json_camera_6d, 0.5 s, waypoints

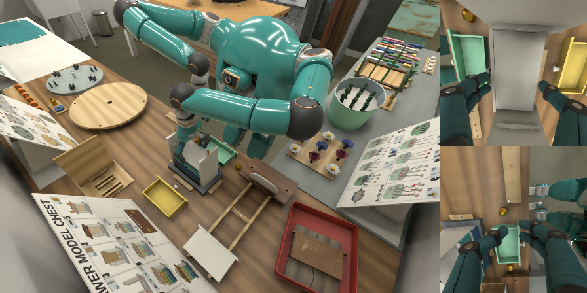R -72 -109 827, -1 65 76, 65 -57 50, 17, tips 0 -18 145, 12 16 147, -12 16 147. L -95 19 718, 2 64 77, -64 59 -48, 81, tips 0 51 145, 12 -47 147, -12 -47 146. Base. Camera 668, 1 -65 -76
{"right": {"position": [-0.072, -0.109, 0.827], "rotation": [-0.756, -0.504, 0.418, 0.655, -0.567, 0.500], "gripper": 0.017, "thumb": [0.000, -0.018, 0.145], "index": [0.012, 0.016, 0.147], "middle": [-0.012, 0.016, 0.147]}, "left": {"position": [-0.095, 0.019, 0.718], "rotation": [0.766, 0.485, -0.422, -0.643, 0.595, -0.482], "gripper": 0.081, "thumb": [0.000, 0.051, 0.145], "index": [0.012, -0.047, 0.147], "middle": [-0.012, -0.047, 0.146]}, "base": [0.000, 0.000, 0.000]}

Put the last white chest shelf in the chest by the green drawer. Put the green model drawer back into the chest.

{"right": {"position": [0.004, -0.047, 0.823], "rotation": [-0.762, -0.495, 0.418, 0.648, -0.573, 0.502], "gripper": 0.017, "thumb": [0.000, -0.017, 0.145], "index": [0.012, 0.017, 0.147], "middle": [-0.012, 0.016, 0.146]}, "left": {"position": [-0.092, -0.029, 0.649], "rotation": [0.761, 0.493, -0.422, -0.649, 0.573, -0.500], "gripper": 0.088, "thumb": [0.000, 0.053, 0.145], "index": [0.012, -0.052, 0.147], "middle": [-0.012, -0.052, 0.146]}, "base": [0.000, 0.000, 0.000]}
